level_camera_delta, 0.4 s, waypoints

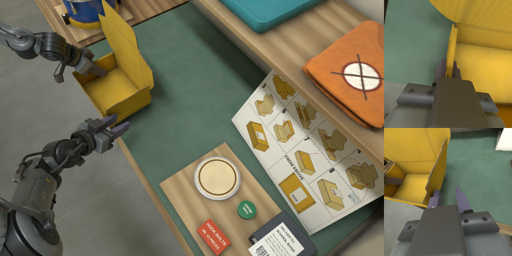R -223 740 445, 49 49 73, 83 2 -56, 38. L -342 814 716, 42 86 30, 58 0 -82, 14. Base. Camera 1638, 0 87 50, 100 1 0

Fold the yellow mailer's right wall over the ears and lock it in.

R506479558495519514499 L498513495504507498492 B500500500
